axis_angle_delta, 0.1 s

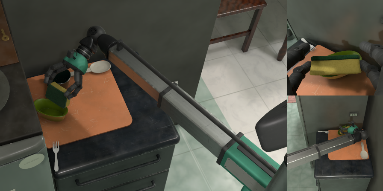R 209 966 147, -89 19 -42, 21 98 0, 80, tips 18 -48 147, 18 48 147, -18 49 147, -18 -48 147. Camera -666 344 1534, 57 19 -80, 40 -91 7

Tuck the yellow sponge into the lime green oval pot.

position: -1.7 1.7 -0.3; rotation: -0.03 -0.05 1.00 8.5; index: 0.0 0.0 0.0; middle: 0.0 -0.3 0.1; ring: 0.0 0.2 0.0
